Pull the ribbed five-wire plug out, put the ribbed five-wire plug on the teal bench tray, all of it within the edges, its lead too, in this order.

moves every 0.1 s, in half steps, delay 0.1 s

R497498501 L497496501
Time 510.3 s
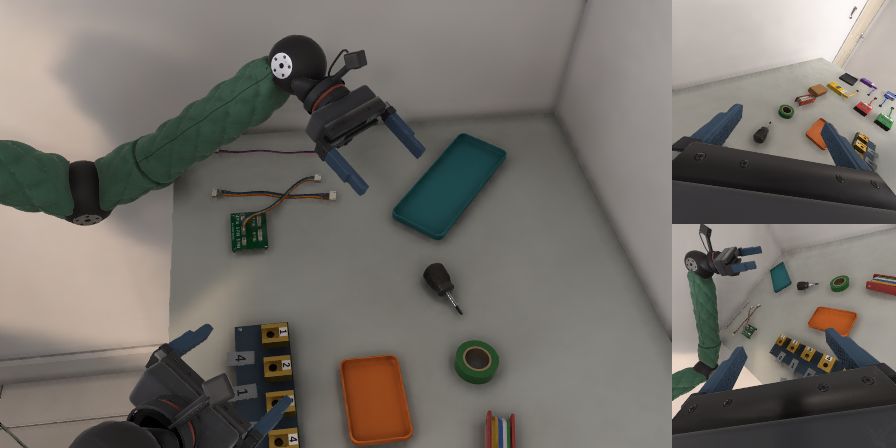C548 R478677359541548577576529442110e422668196 L523676438565534432429495430110e387733482

L497498501
hold
Re502498505 Le498492495
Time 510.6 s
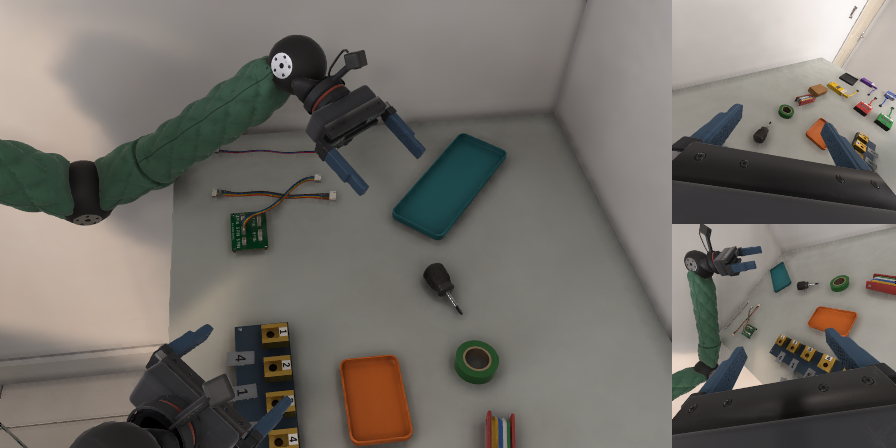C548 R478677359541548577576529442110e422668196 L523676438565534432429495430110e387733482

Re500492504 Le495486493
Re498490504 L496498503e493484492
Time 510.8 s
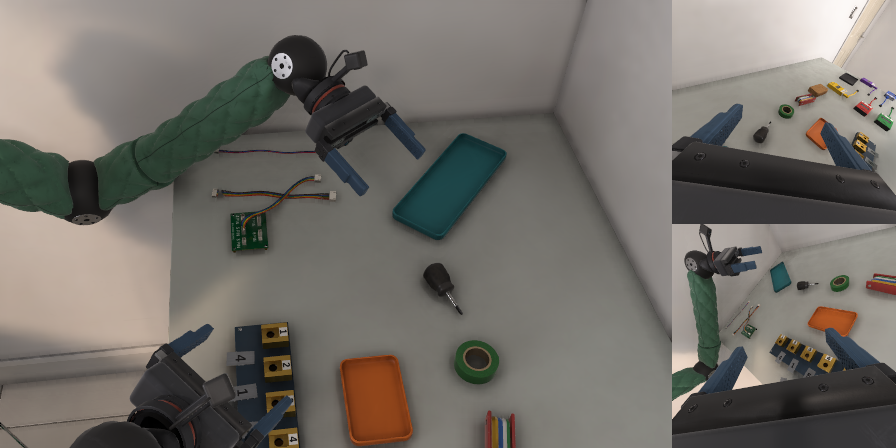C548 R478677359541548577576529442110e422668196 L523676438565534432429495430110e387733482

Re498490504 Le493484492
R497500501e498486504 Le493480492
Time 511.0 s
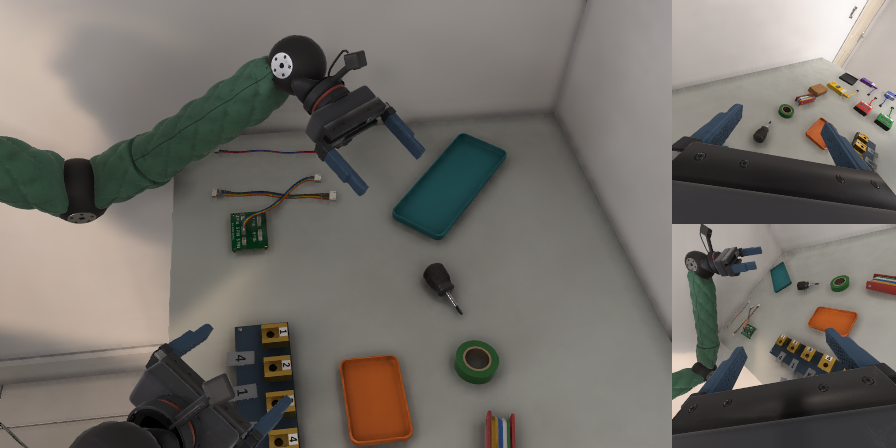C548 R478677359541548577576529442110e421666196 L523677438565534432429495430110e385731482

Re495484504 Le491476491
Re495482504 Le489476490
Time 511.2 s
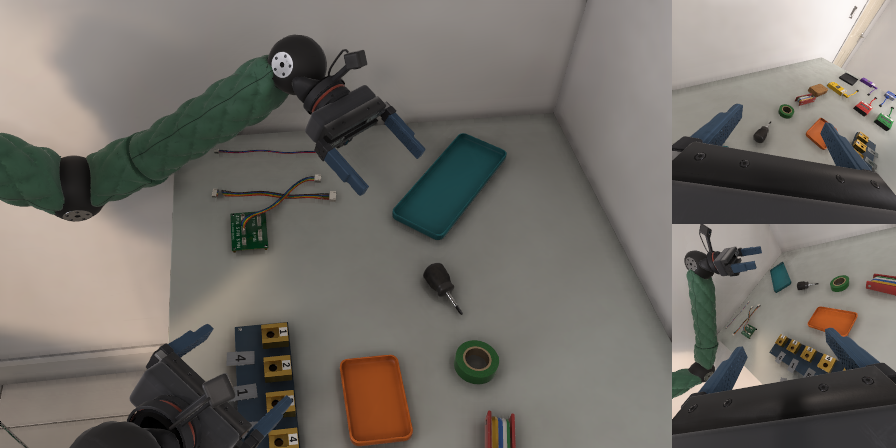C548 R478677359541548577576529442110e421664196 L523677438565534432429495430110e384729481

Re495480504 L497498501e489474490
Re495482504 Le489472490
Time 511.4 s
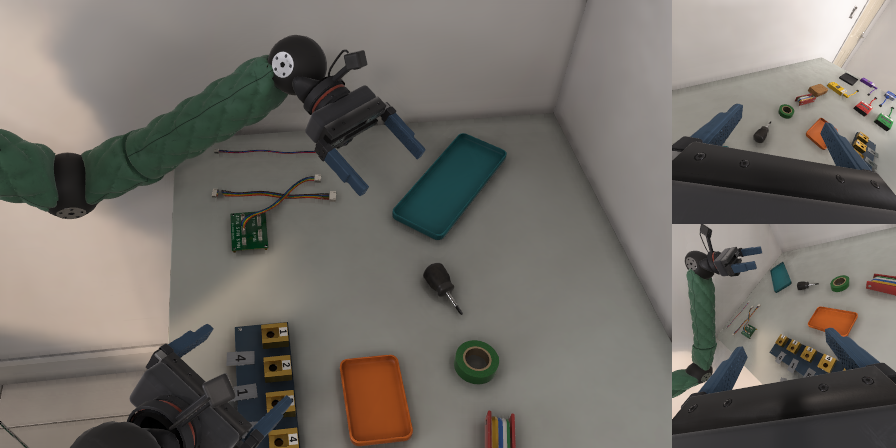C548 R478677359541548578576529442110e420661196 L523677438565534432429495430110e382727480

Re495482506 Le489472490
Re497480505 Le489470490
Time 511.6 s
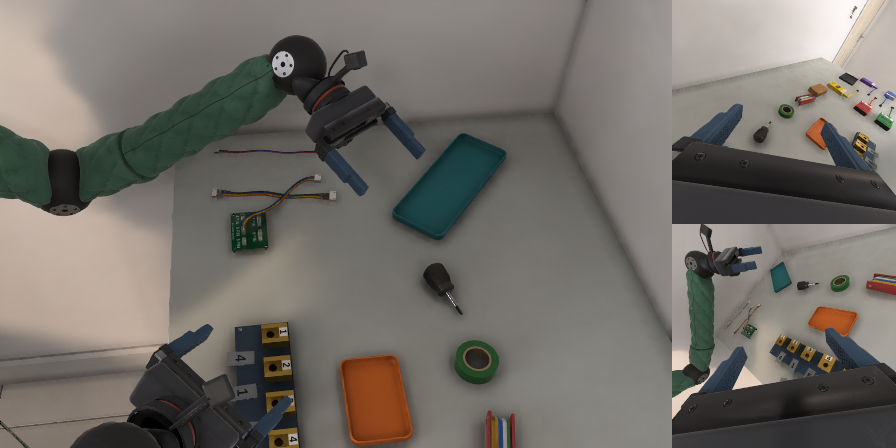C548 R478677359541548578576529442110e419659196 L523677438565534432429495430110e380724480

Re497480505 Le489470490
Re496480507 Le489470490
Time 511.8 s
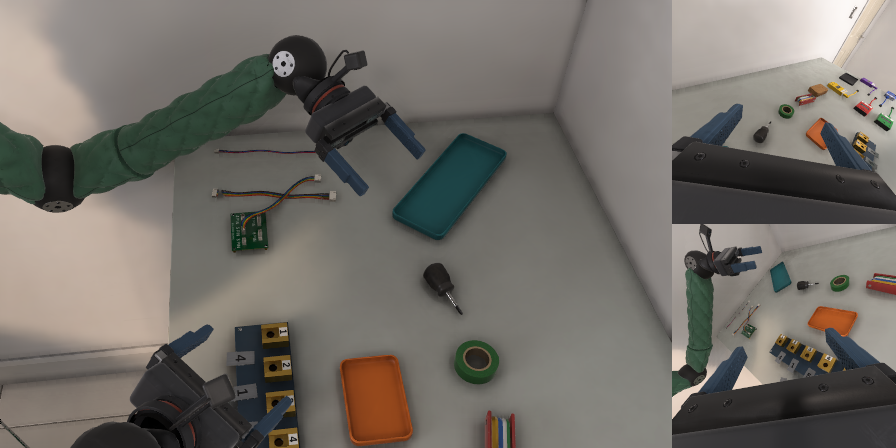C548 R478677359541548577576529442110e418656196 L523677438565534432429495430110e378721479

Re496482507 Le492470489
R497496501e496482507 Le492470489
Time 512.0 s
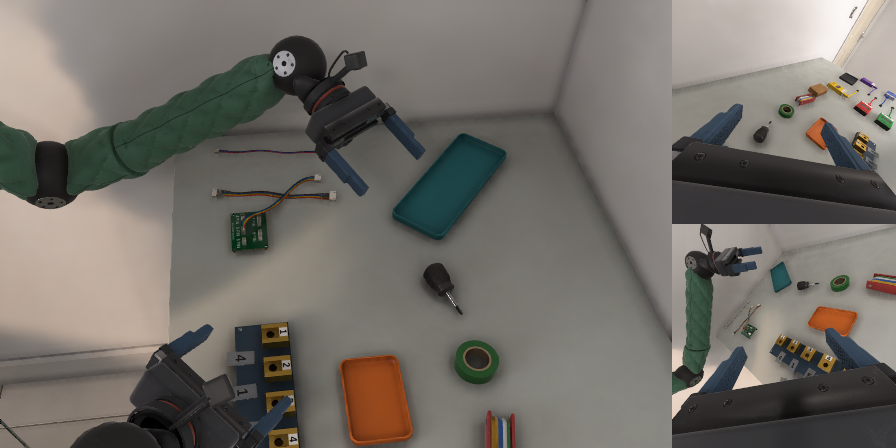C548 R478677359541548577576529442110e417653196 L523677438565534432429495430110e377718478

Re496482507 L497496501e492468489
Re496484507 Le494468490
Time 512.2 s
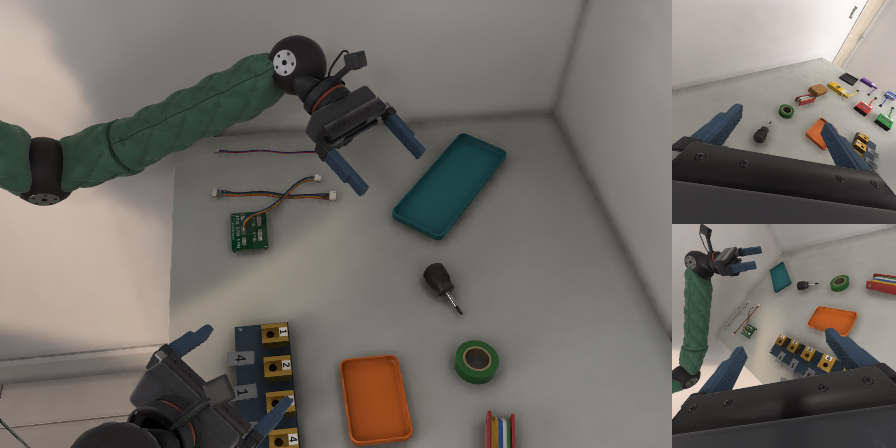C548 R478677359541548578576529442110e416651197 L523677438565534432429495430110e375715477

Re498488508 Le497474492
Re501490507 Le499480493
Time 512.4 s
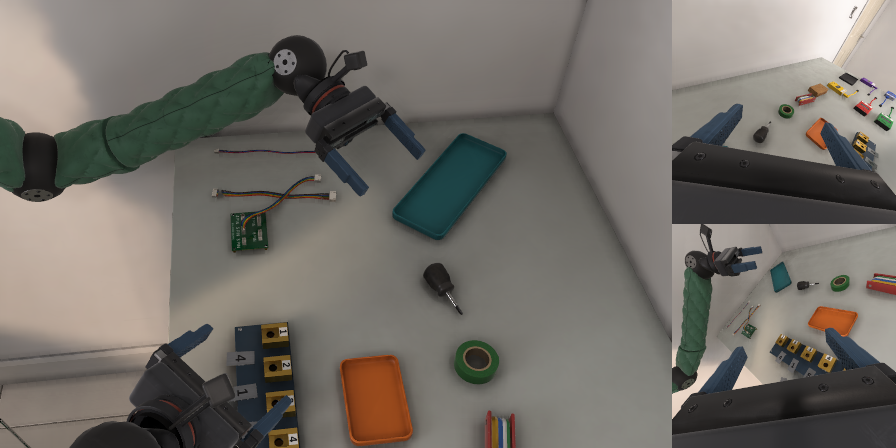C548 R478677359541548578576529442110e415648197 L523677438565534432429495430110e373712476

R497496501e502492505 Le503484495
Re502496505
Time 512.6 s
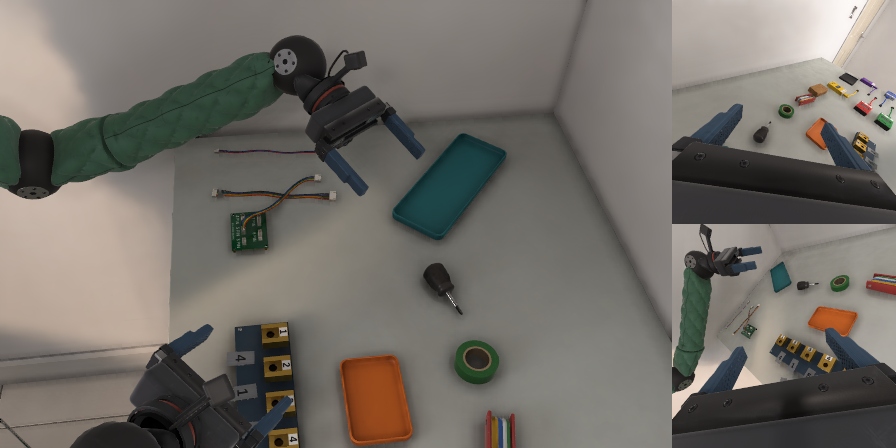C548 R478677359541548577576529442110e415647197 L523677438565534432429495430110e372710476

L497496501
hold
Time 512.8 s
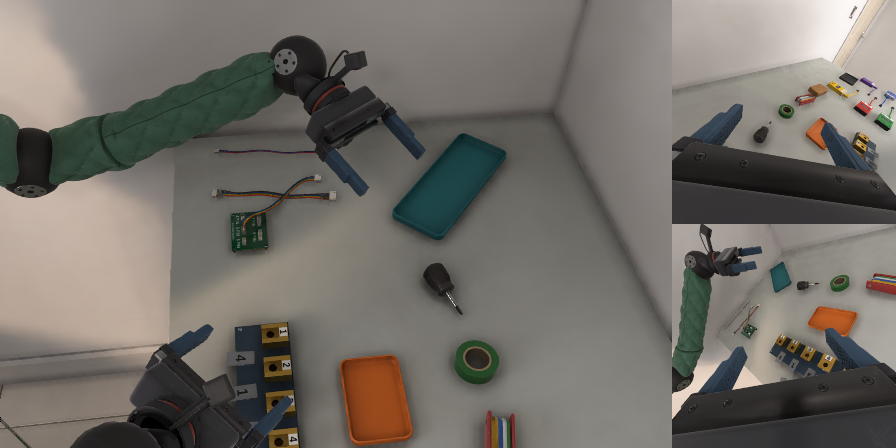C548 R478677359541548577576529442110e414646197 L523677438565534432429495430110e372709476

hold
hold
L488500505502492505496
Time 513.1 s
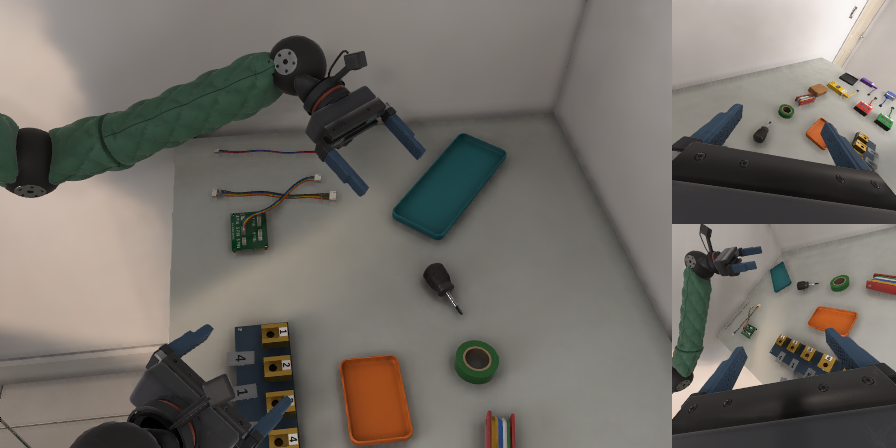C548 R478677359541548577576529442110e414646197 L523677438565534432429495430110e372709476

L478504507503484511487
L468508510506478514500
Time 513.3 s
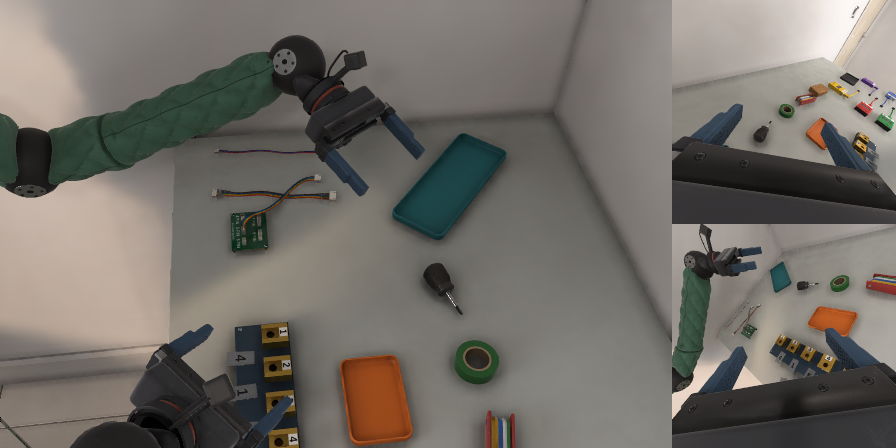C548 R478677359541548577576529442110e414646197 L523677439566535434431494428110e371709476

L459512510510474516487
L447518511509474518500
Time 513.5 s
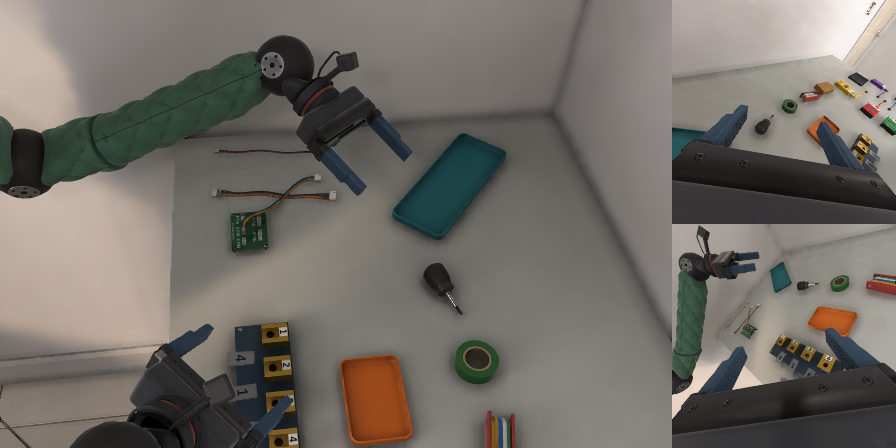C548 R478677359541548577576529442110e414646197 L520678440569540440437492423097e367710477

L439520513509474518487e461526471
L434522515509472518500e465540430
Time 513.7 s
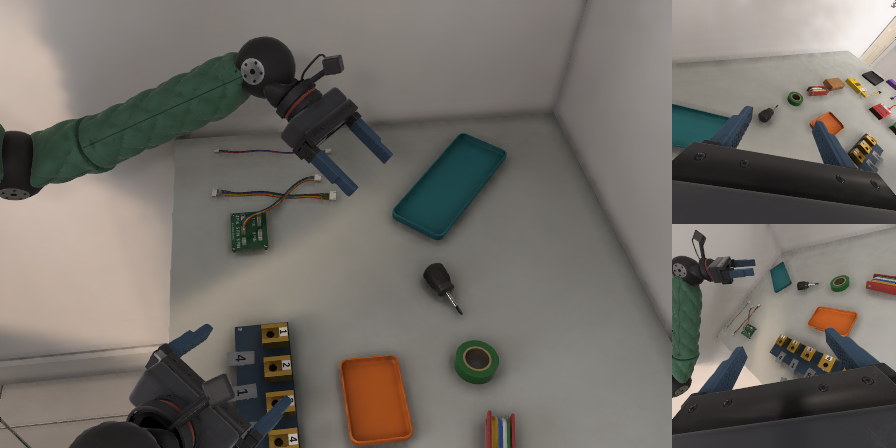C548 R478677359541548577576529442110e414646197 L514680441572547449446491416084e363712477

L433522512509472518488e473546400
L434522513509474518500e479542390
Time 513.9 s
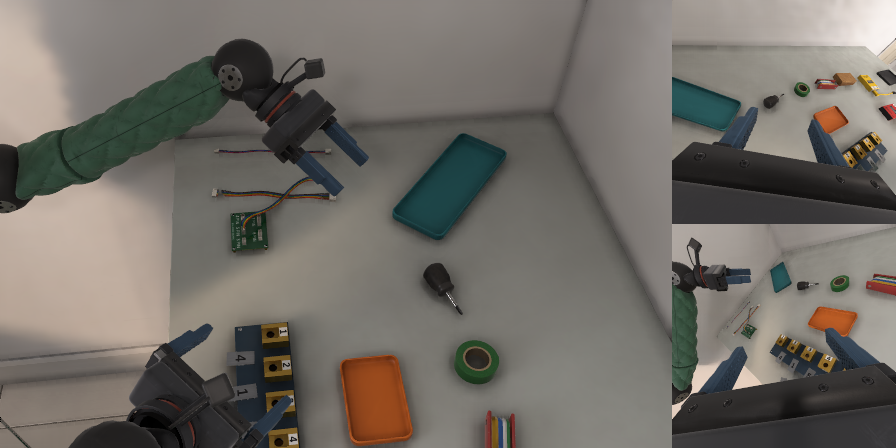C548 R478677359541548577576529442110e414646197 L507683442573554458456490411071e357717470

L434522513508472520487e484536385
L432522514508472520500e485530379
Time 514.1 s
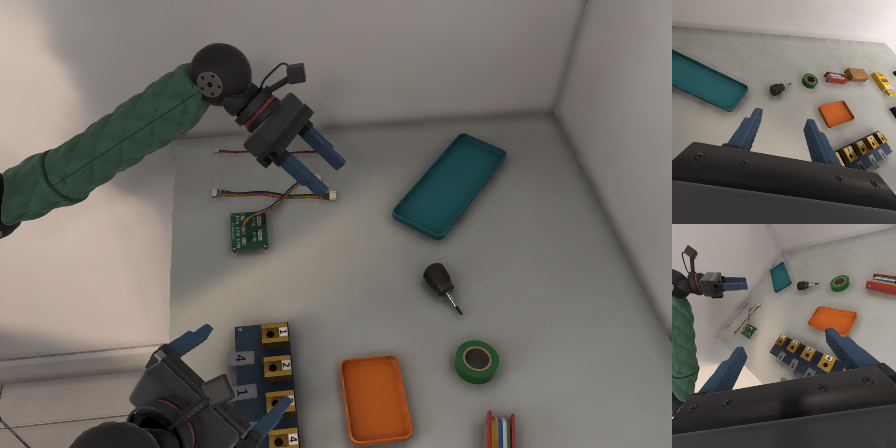C548 R478677359541548577576529442110e414646197 L500685444573559467466491407059e354722458

L432522514510474519487e489522379
L429522515509472521500e489516375
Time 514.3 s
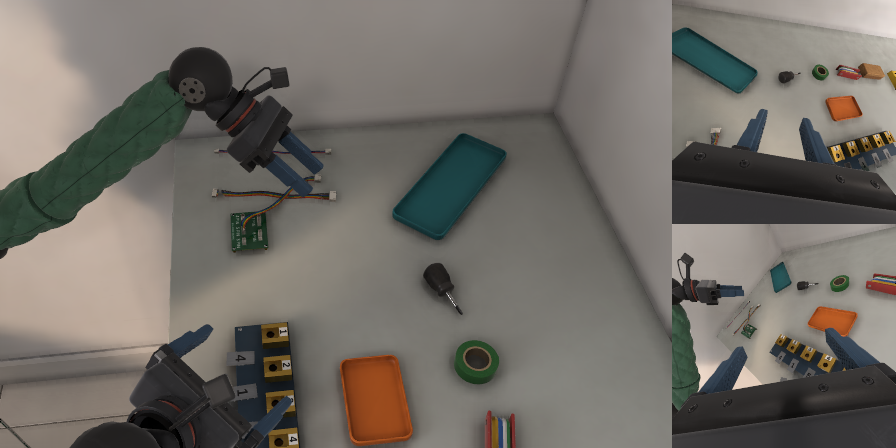C548 R478677359541548577576529442110e414646197 L493688445572565476476491403046e351725446

L430522513508472520487e492510378
L427526514509472521500e489504375
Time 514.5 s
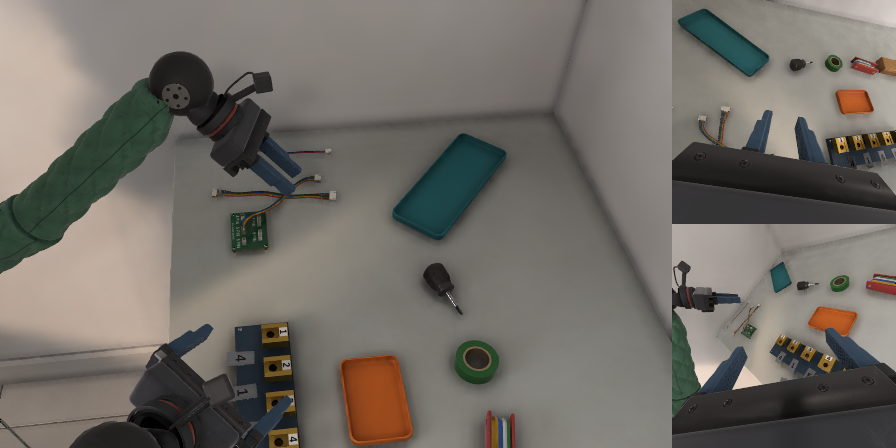C548 R478677359541548577576529442110e414646198 L485691447569571486487493401033e349727432

L427532514510474519500e478502405
L425542513508478515500e455506447
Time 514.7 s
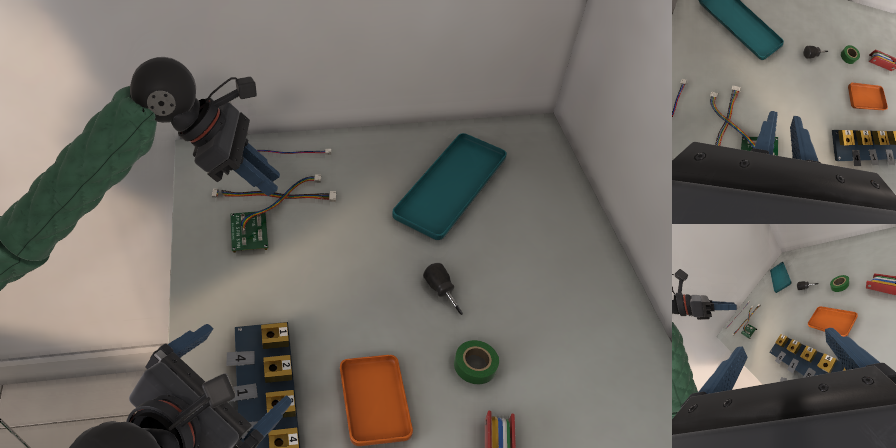C548 R478677359541548577576529442110e414646198 L477694448564576496498496400020e347728419

L425550515505484512500e437510474
L433546512e435508486
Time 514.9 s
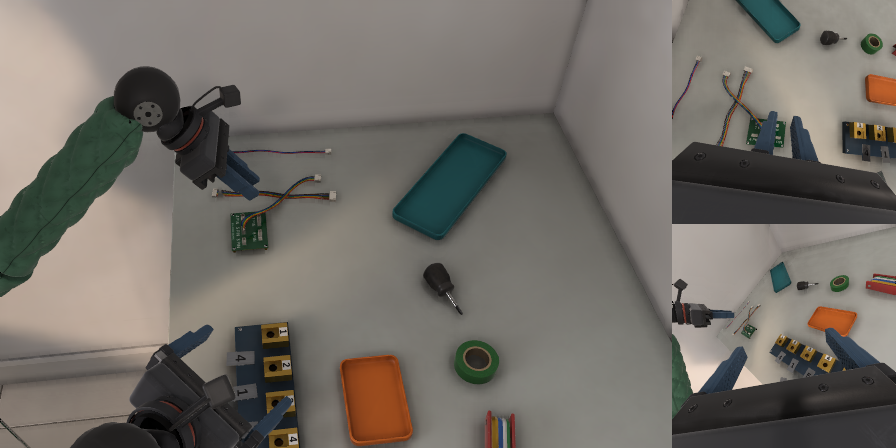C548 R478677359541548577576529442110e414646198 L469698450560580503507499400020e341729412

R496496503 L444540507501498503500e439506491
L457532504
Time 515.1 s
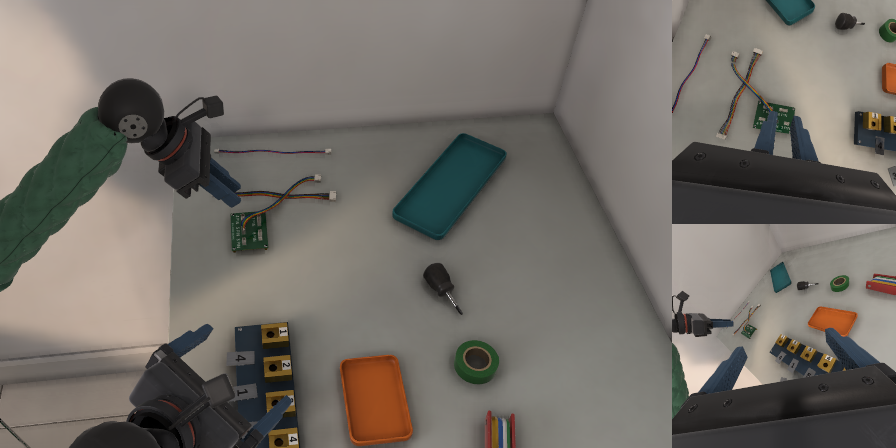C548 R478677359541548577576529442110e414646198 L462703451558581506510500401020e333730411

L470522505
L485510503
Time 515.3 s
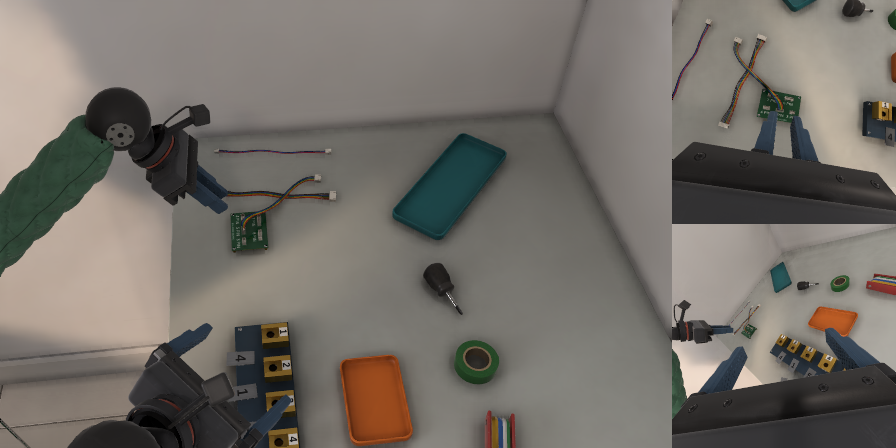C548 R477677359541548577576529442110e414646198 L457707451558582506511500401020e327730410

L495502502
hold
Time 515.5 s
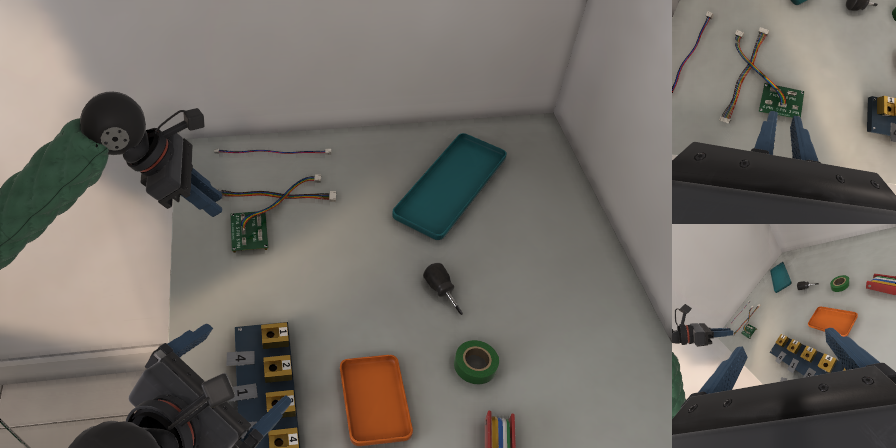C548 R478677359541548577576529442110e414646198 L455709452557582506511500401020e324731409

hold
hold
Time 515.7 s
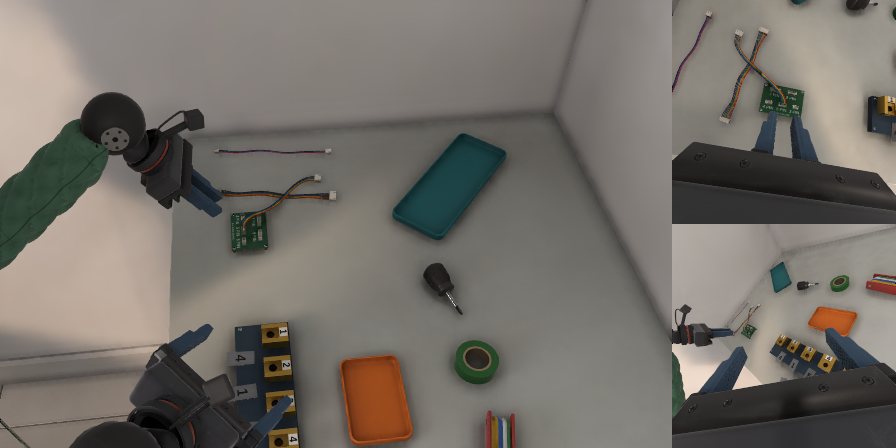C548 R478677359541548577576529442110e414646198 L455709452557582506511500401020e324731409

hold
L497496501
L496494503
hold
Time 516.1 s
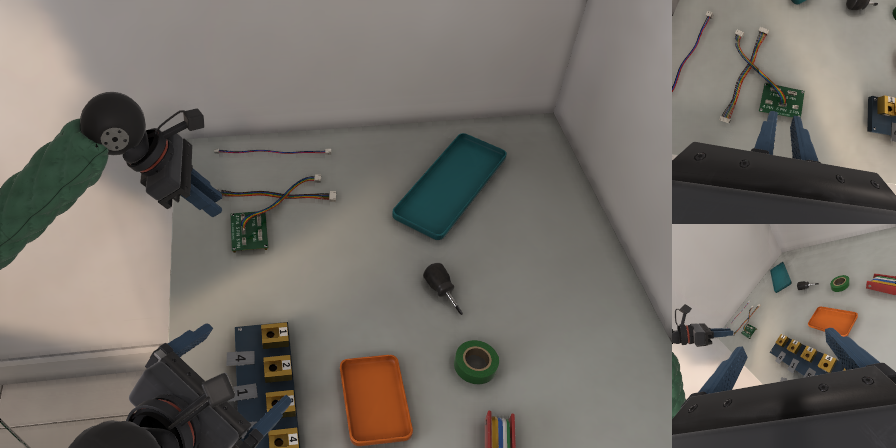C548 R478677359541548577576529442110e414646198 L455709452557582506511500401020e324731409

hold
L497498501
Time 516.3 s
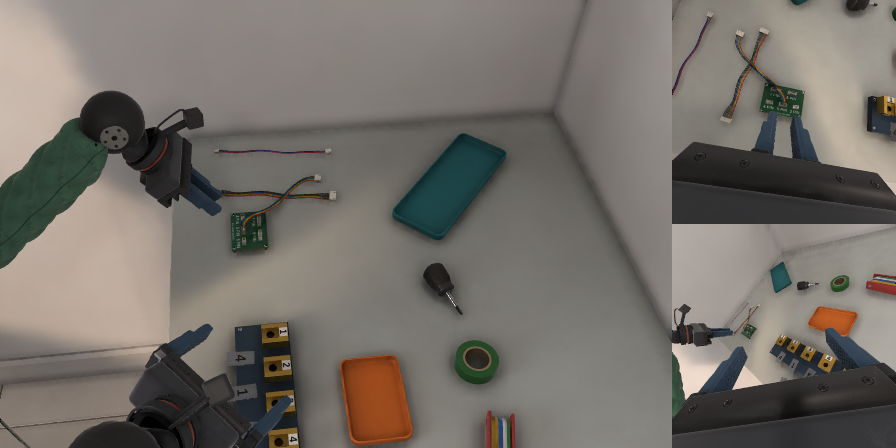C548 R478677359541548577576529442110e414646198 L455709452557582506511500401020e324731409

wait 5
L504506502
L512516502500498500500
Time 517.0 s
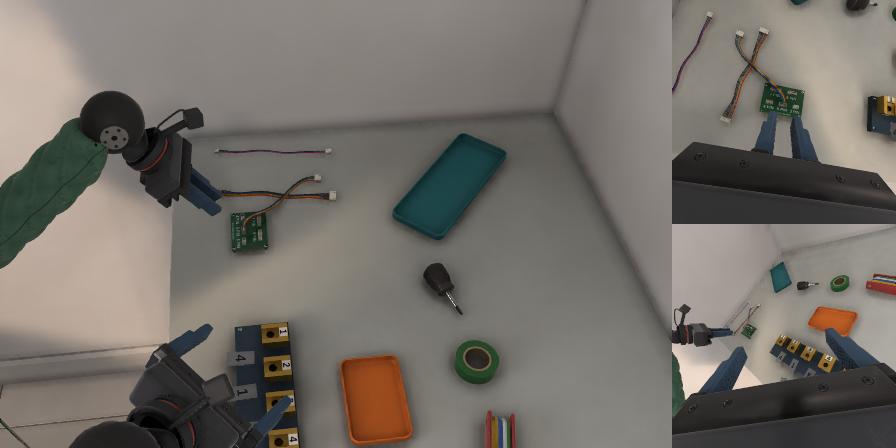C548 R478677359541548577576529442110e414646198 L455709452557582506511500401020e324731409

L523528503e512500502
L529534504500498500500e514500503
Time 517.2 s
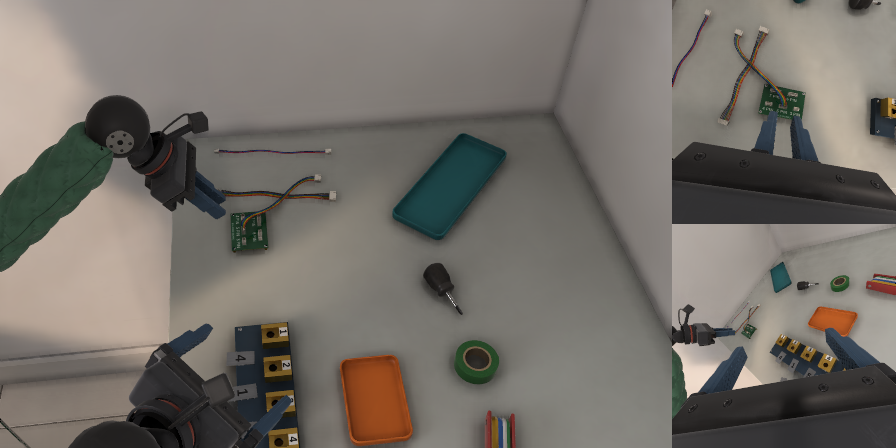C548 R478677359541548577576529442110e414646198 L457711452557582507512500401020e325730409

L530536507e515498501
L527532505498498499500e516498499
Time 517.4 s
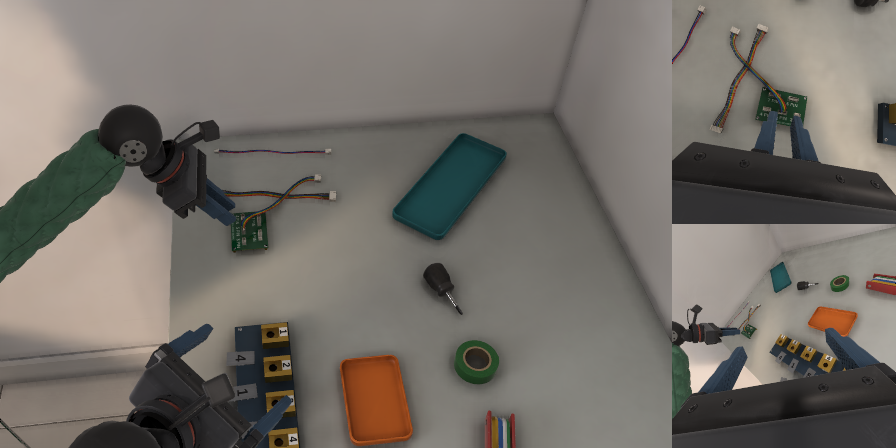C548 R478677359541548577576529442110e414646198 L461716452557582507512500401020e326731409

L520526504e514500499
L512518502500498500500e512500499
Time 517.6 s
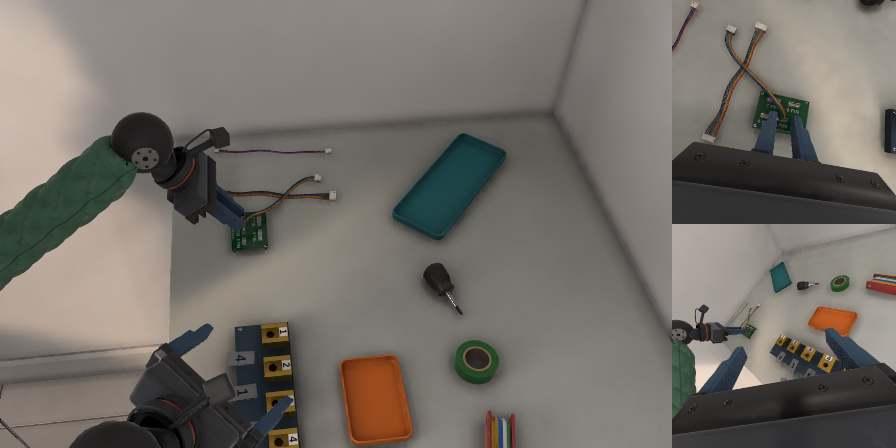C548 R478677359541548577576529442110e414646198 L464720453557582507513500401020e327730409

L508510502
L504506502
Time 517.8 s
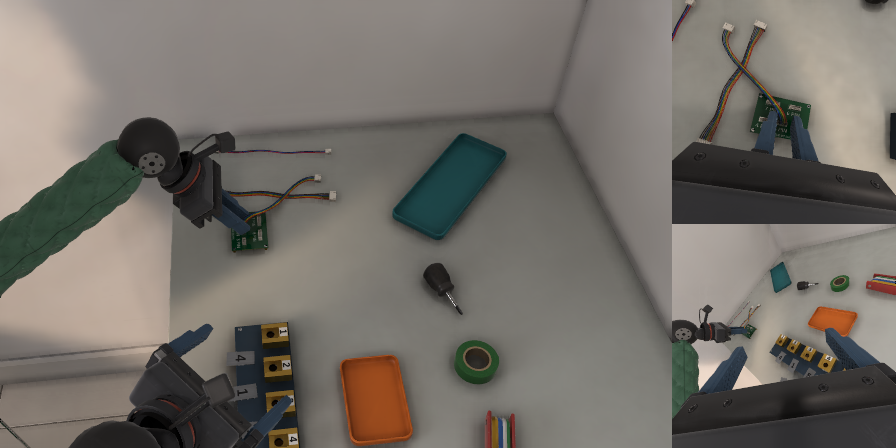C548 R478677359541548577576529442110e414646198 L466721453557582508513500401020e328730409

L499502502
hold
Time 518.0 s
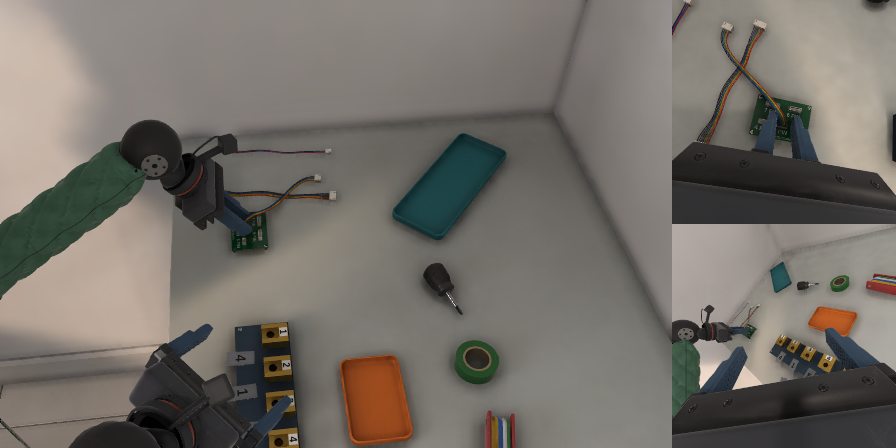C548 R478677359541548577576529442110e414646198 L466722453557582508514500401020e328730409

hold
L497498501500500500480
hold
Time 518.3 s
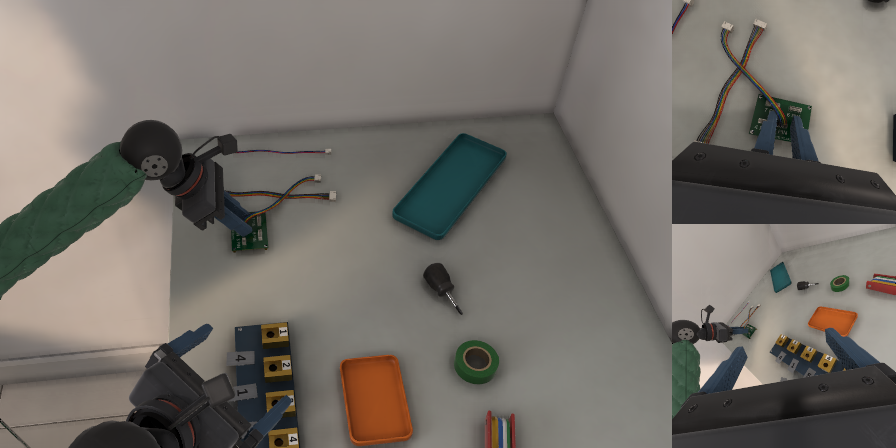C548 R478677359541548577576529442110e414646198 L466722453557582508514500401020e328730409

hold
hold
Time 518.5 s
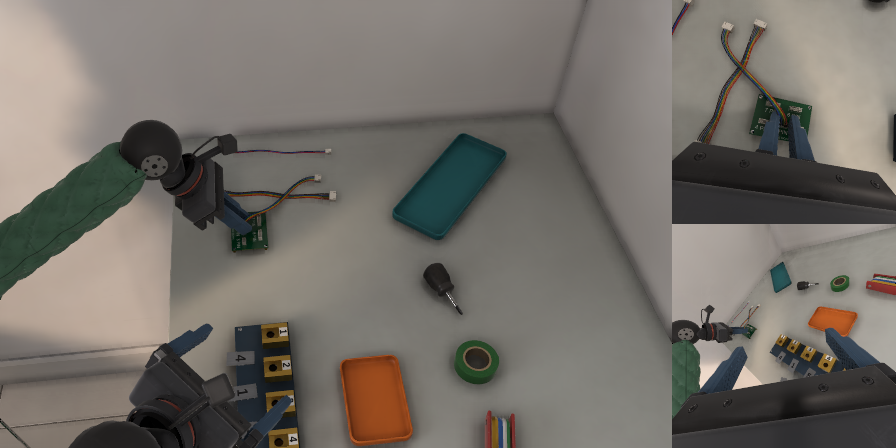C548 R478677359541548577576529442110e414646198 L466722453557582508514500401014e328730409

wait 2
L497496501
L497492501
L497490501
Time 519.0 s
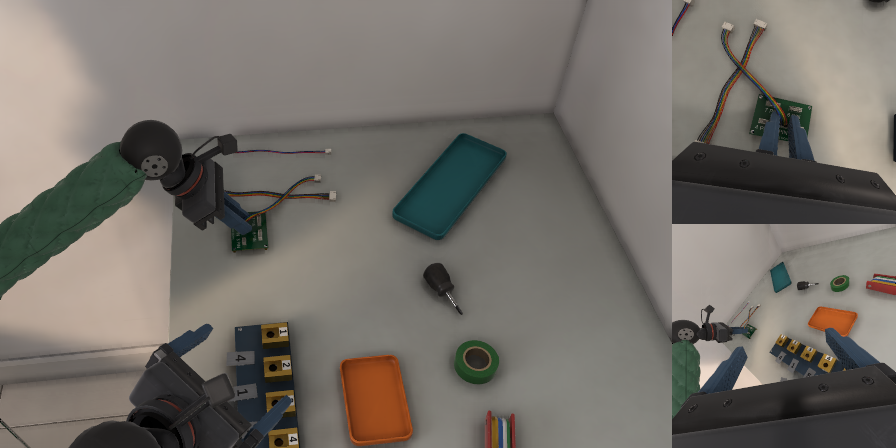C548 R478677359541548577576529442110e414646198 L466722453557582508514500401014e328730409

L498486499
L498482499
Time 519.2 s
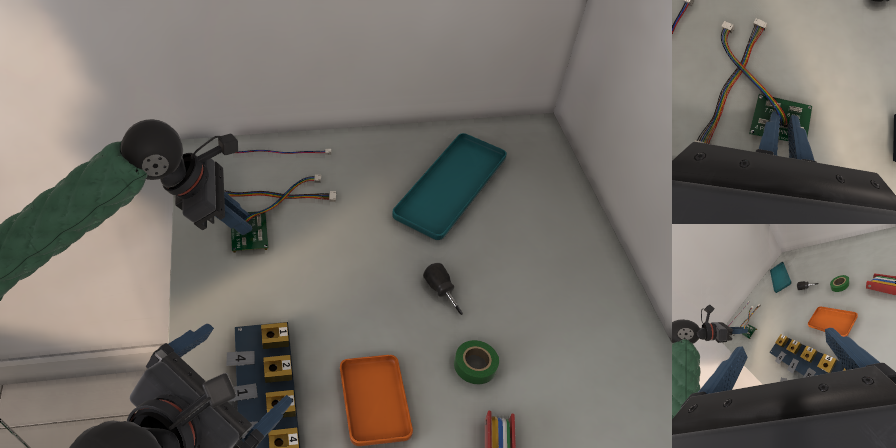C548 R478677359541548577576529442110e414646198 L466722453556582508514500401014e328730409

L497476501
L501468503
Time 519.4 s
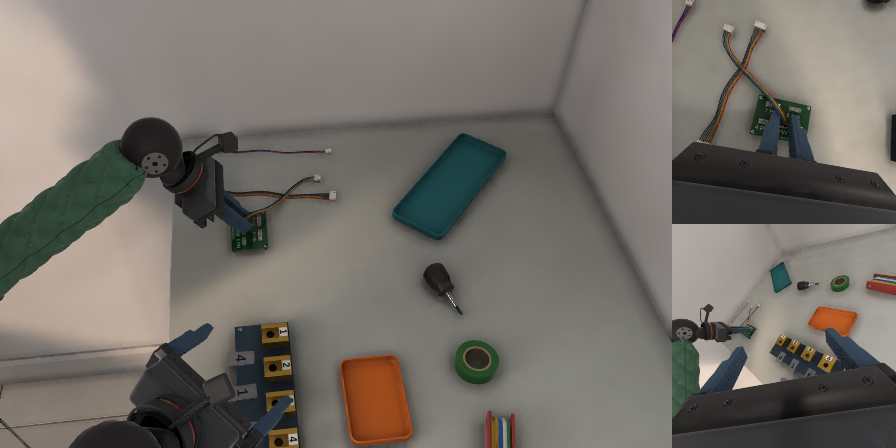C548 R478677359541548577576529442110e414646198 L466720453556582508514500401014e329730409

L503464506e527498512
L509452514e541498521
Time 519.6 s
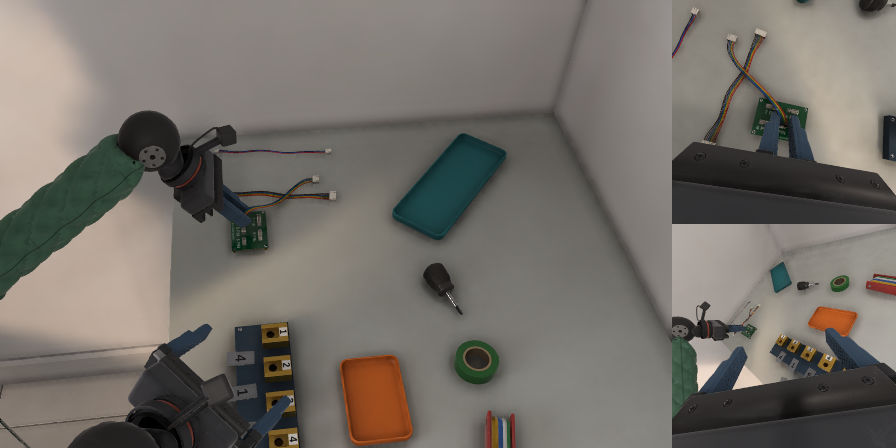C548 R477677359541548577576529442110e414646198 L466717453557582508514500401014e330730409

L516440522e553496523
L522432527e567492528
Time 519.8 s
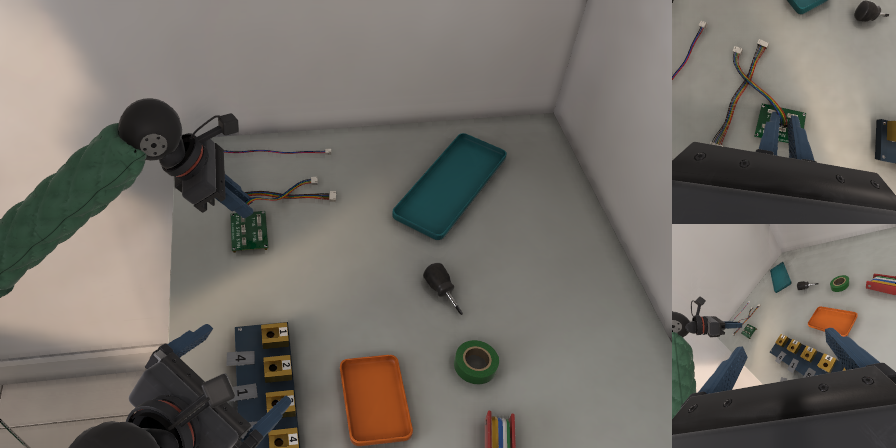C548 R478677359541548577576529442110e414646198 L468711455557582508514500401014e334730411

L524434528e570488530
L527430535e582484520
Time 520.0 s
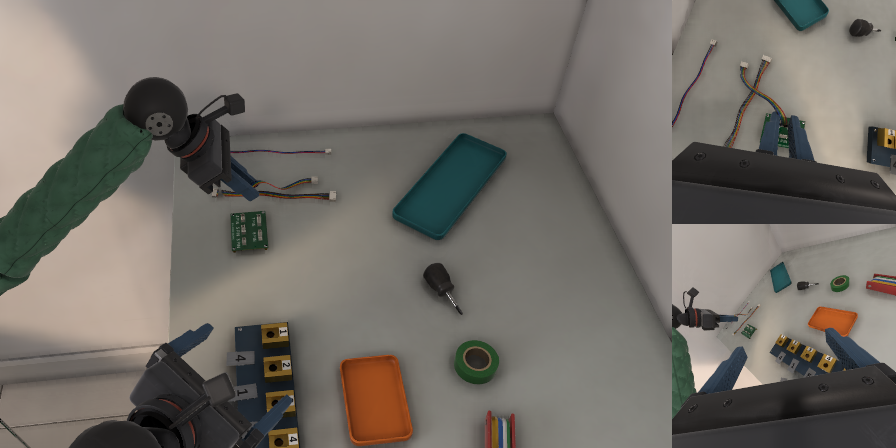C548 R478677359541548577576529442110e414646198 L471704458557582508514500401014e340729414

L531430539e590480513
L535434541e587478523
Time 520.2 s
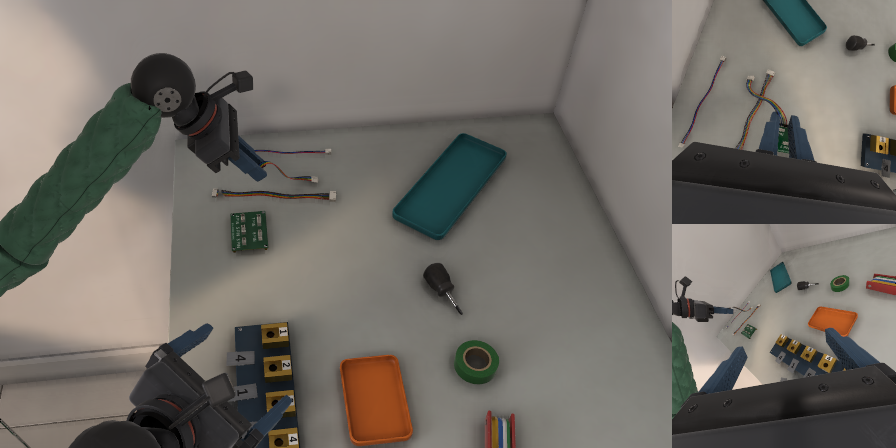C548 R478677359541548577576529442110e414646198 L474697462557582507513500401014e348728417

L534436543
L530442538e575472517
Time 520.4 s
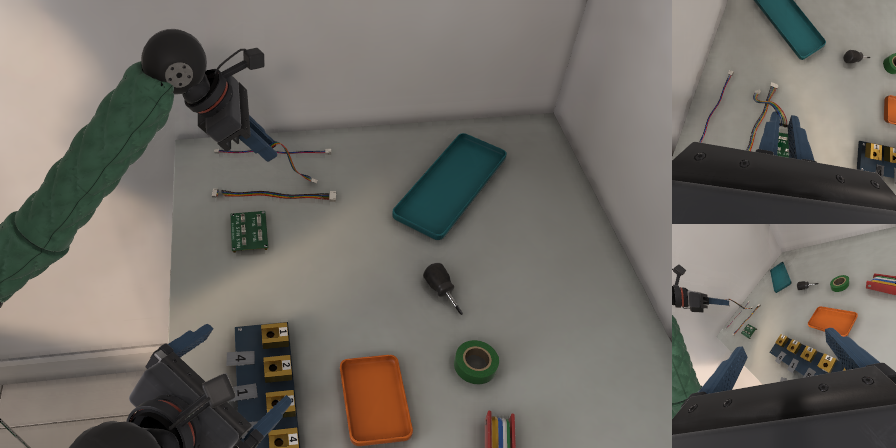C548 R478677359541548577576529442110e414646198 L478690466557582508513500401014e358725419

L523454533e562474508
L519464524e547480513
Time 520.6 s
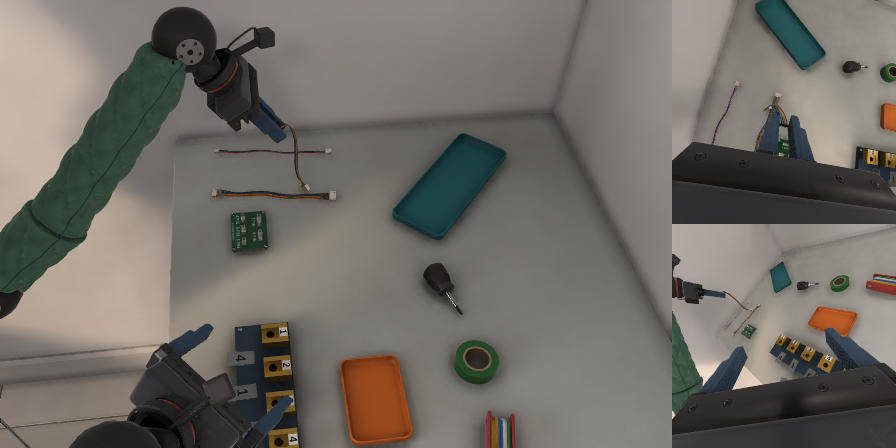C548 R478677359541548577576529442110e414646198 L482684470557582507513500401014e365723421

L511474517
L504486509
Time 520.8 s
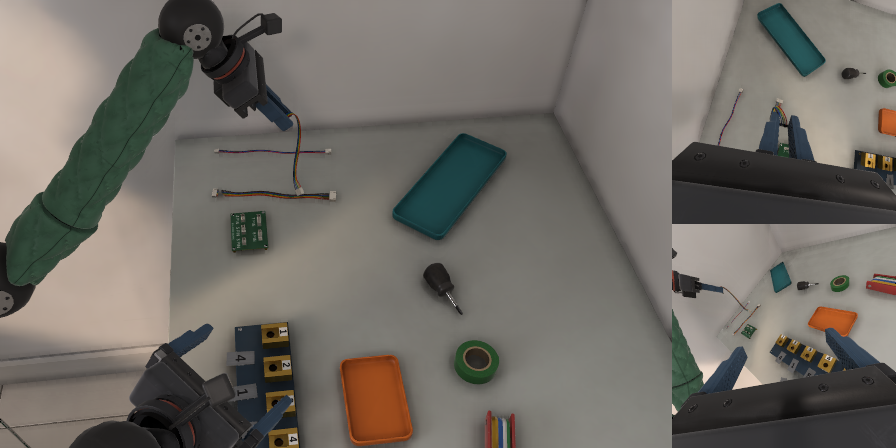C548 R478677359541548577576529442110e414646198 L484681472557582508513500401014e370720422

L500494504
hold
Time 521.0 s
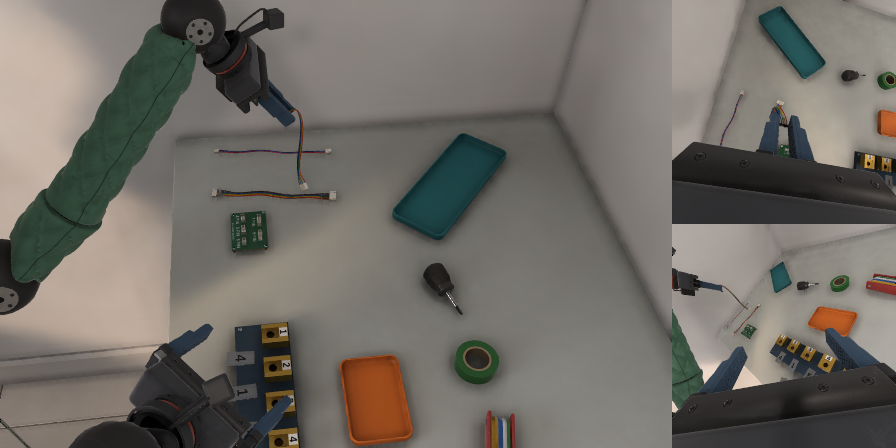C548 R478677359541548577576529442110e414646198 L484680473557582508514500401014e372720423

hold
hold
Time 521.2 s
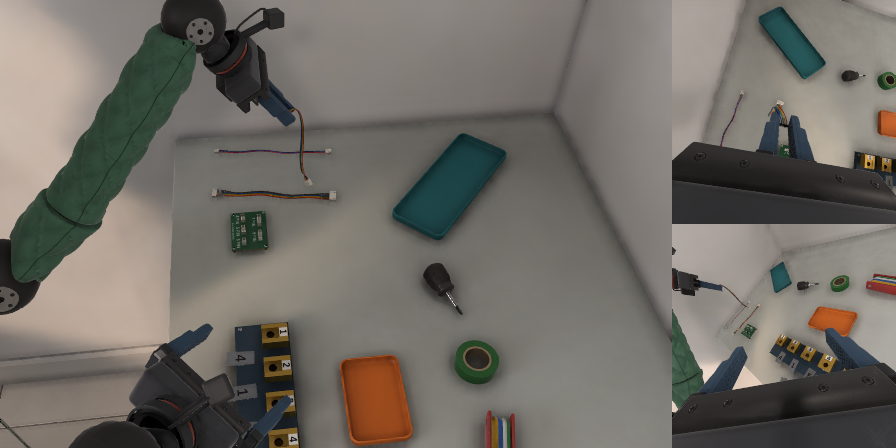C548 R478677359541548577576529442110e414646198 L484680473557582508514500401014e372720423

hold
hold
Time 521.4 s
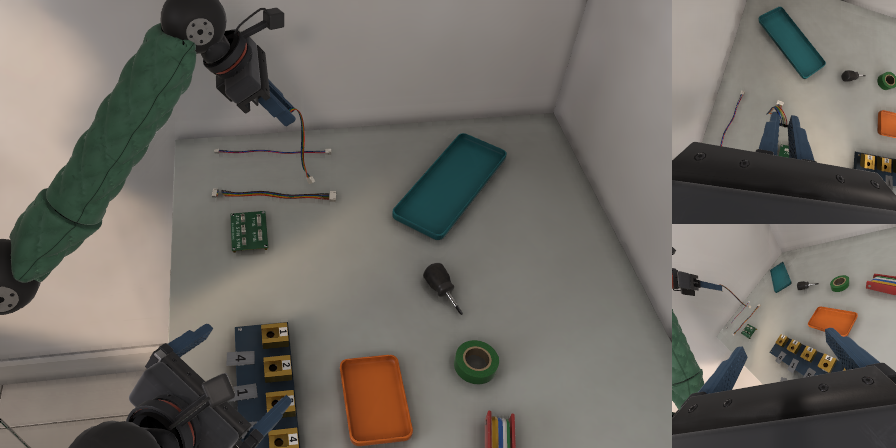C548 R478677359541548577576529442110e414646198 L484680473557582508514500401014e372720423

hold
hold
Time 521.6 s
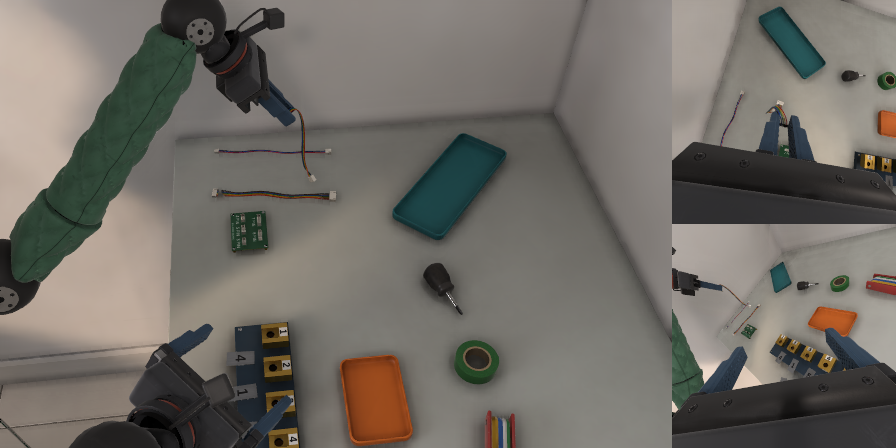C548 R478677359541548577576529442110e414646198 L484680473557582508514500401014e372720423

hold
hold
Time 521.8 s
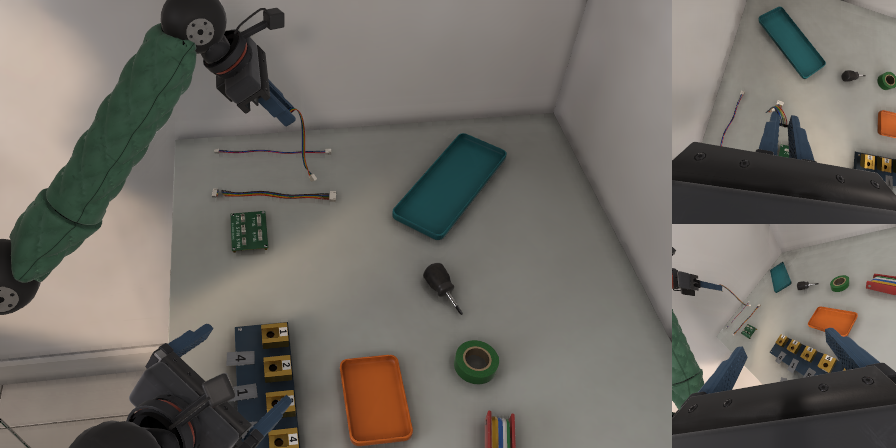C548 R478677359541548577576529442110e414646198 L484680473557582508514500401014e372720423

hold
hold
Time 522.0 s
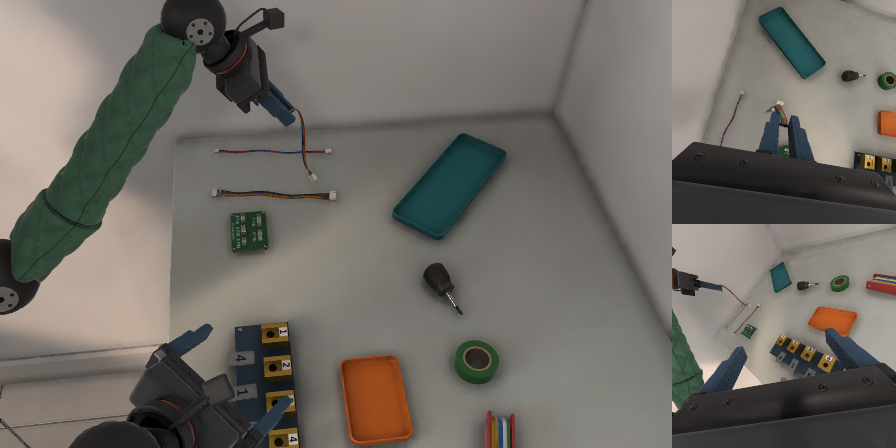C548 R478677359541548577576529442110e414646198 L484680473557582508514500401014e372720423

L501498503
L505498503
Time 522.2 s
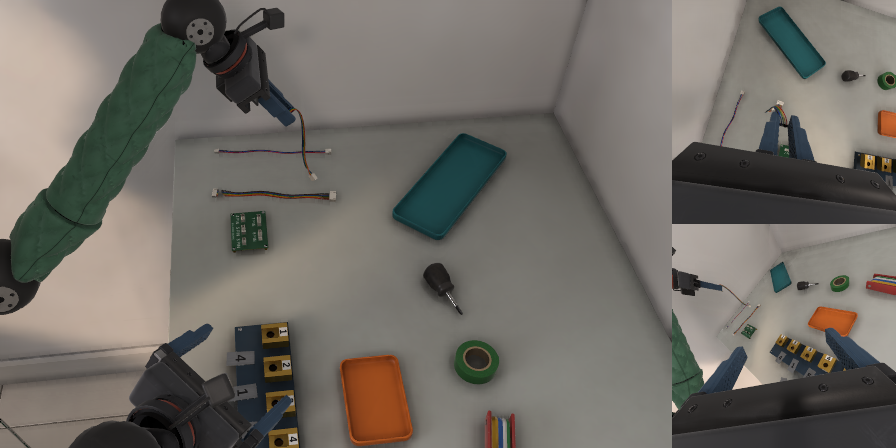C548 R478677359541548577576529442110e414646198 L484680473557582508514500401014e372720423

L512496507
L520496508
